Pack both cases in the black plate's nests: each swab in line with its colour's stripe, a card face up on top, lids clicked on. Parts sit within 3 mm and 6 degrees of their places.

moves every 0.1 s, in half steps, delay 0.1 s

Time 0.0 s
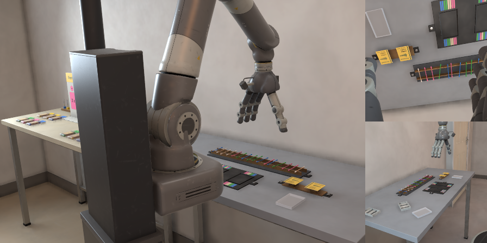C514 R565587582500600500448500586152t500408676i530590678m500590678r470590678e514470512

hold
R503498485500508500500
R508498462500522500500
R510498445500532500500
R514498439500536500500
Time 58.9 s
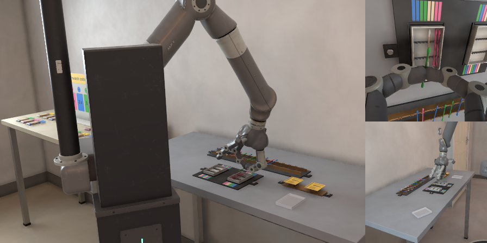C514 R549634594481596521434471569000t500490657i530606670m500506660r470612667e509487562

R482518491499498503500t500501500i500501500m500499500r500499501
Rt500499500i500502498m500501500r500498501
Rt500498500i500502498m500503500
Rt500496500m500504500
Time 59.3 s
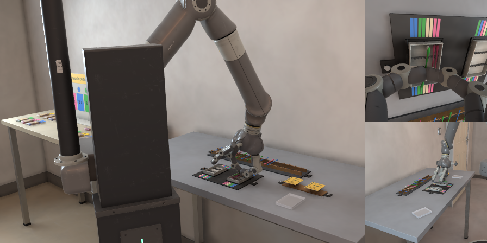C514 R545637592480596521433471568000t500489658i530606671m500506660r470611668e510487561

R500500500t500493500i500505497m500508500r500502499
Rt500493500i500510493m500509500r500509494
Ri500512492m500507500r500510492
Ri500511492
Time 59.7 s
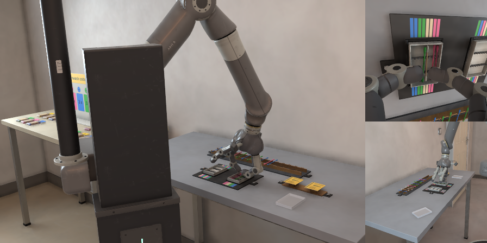C514 R545637592480596521433471568009t500483658i530613666m500515660r470616665e510487561

Ri500508494
Ri500505496r500505496
Ri500503497
Rr500505496
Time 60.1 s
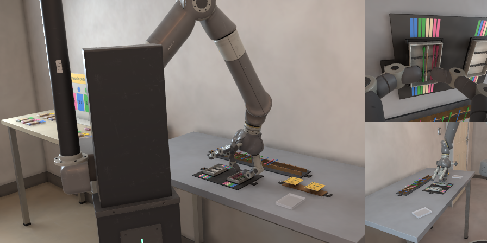C514 R545637592480596521433471568013t500481657i530624658m500517660r470619662e510487561

Ri500501499r500505496
hold
R503498501
R514486511
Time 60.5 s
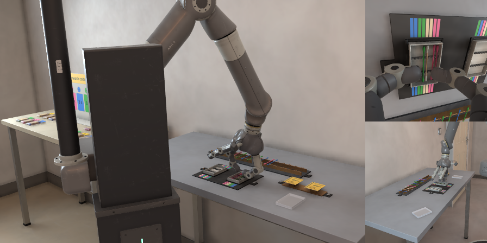C514 R545637592480596521433471568013t500481657i530625657m500517660r470624658e510487561

R529476526t500503500m500497500
R553480547499498498500t500502500i500498501m500497499r500499501
R573492564t500502500i500501500m500497500r500500499
R584498571497500499500i500500501m500498499r500499501
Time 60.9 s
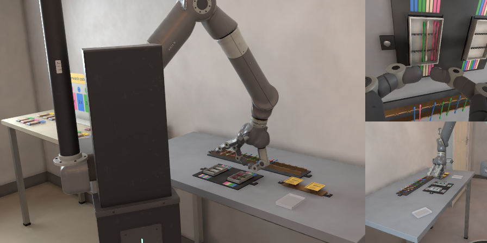C514 R554633599480596520432471568009t500483657i530623658m500515660r470624657e510488564

R584500571496500497500i500501499m500499500r500501499e528548551
R582500572i500498501m500498499r500499501e529552548
R578502568t500499500i500499500m500501500r500500499
R561510552501500497500t500501500m500500501r500501499
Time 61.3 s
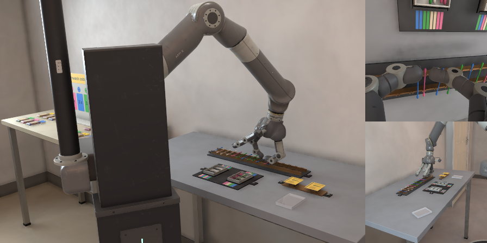C514 R573633615480596518432473568007t500483658i530620661m500513659r470624658e517499574

R540516534i500503497m500501501
R517512516i500506495
R505504504501500497500
Ri500505496
